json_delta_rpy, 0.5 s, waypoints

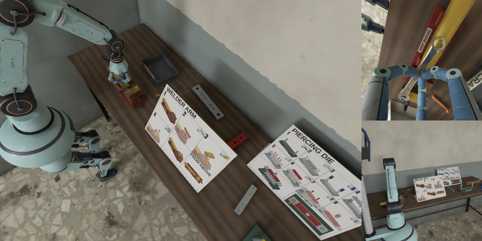R 399 -14 95, -7 0 -100, 100 -2 -7, 7, tips 0 -19 134, 6 5 133, -6 5 133. Base. Camera 213 -737 930, 32 36 -88, 81 -59 6

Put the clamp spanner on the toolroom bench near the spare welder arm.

{"arm": {"position": {"x": -2.2, "y": 8.8, "z": 0.8}, "rotation": {"roll": 0.2, "pitch": -0.1, "yaw": -0.2}, "grip": 0.00, "thumb": {"thumb_x": 0.0, "thumb_y": 5.5, "thumb_z": -2.7}, "index": {"index_x": -5.1, "index_y": -4.2, "index_z": -3.7}, "middle": {"middle_x": 4.5, "middle_y": -4.5, "middle_z": -3.7}}, "base": {"forward": 0.1, "left": -0.2, "turn_left": 0.0}}
